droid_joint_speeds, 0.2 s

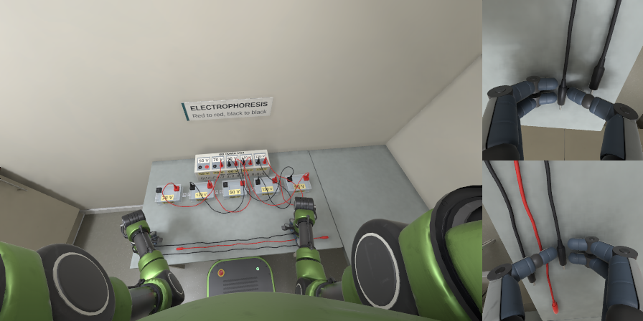R joints 16 -14 89 -10 -113 -15, 270 -294 821, 2 0 -100, 100 -3 2, 14, tips 0 -16 130, 12 15 130, -12 15 130. L joints 36 -6 81 -23 -106 -37, 274 411 819, 2 0 -100, -100 1 -2, 12, tips 0 14 127, 12 -15 130, -12 -15 130. Torso joints 802. Base. Camera 101 -7 1795, 55 -5 -84, -9 -100 0

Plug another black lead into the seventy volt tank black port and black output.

[-0.01, 0.04, -0.11, 0.01, 0.07, 0.02, 0.90, 0.000, 0.011, -0.003, 0.000, -0.009, 0.000, 0.000, -0.009, 0.000, -0.01, 0.01, -0.02, 0.00, 0.00, 0.01, 0.90, 0.000, -0.006, 0.000, 0.000, 0.012, 0.003, 0.000, 0.007, 0.006, -0.002, 0.000, 0.000, 0.00]
